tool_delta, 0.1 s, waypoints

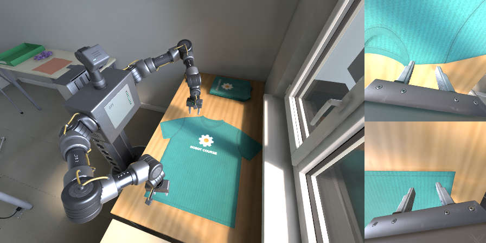R -144 885 294, 0 100 0, -100 0 8, 53. L 61 885 875, 0 100 0, -97 0 23, 53. Base. Camera 963, -3 75 66, 100 3 0

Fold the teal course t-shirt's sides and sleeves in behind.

R506497510500500518499 L499502512500500506498 B500500501
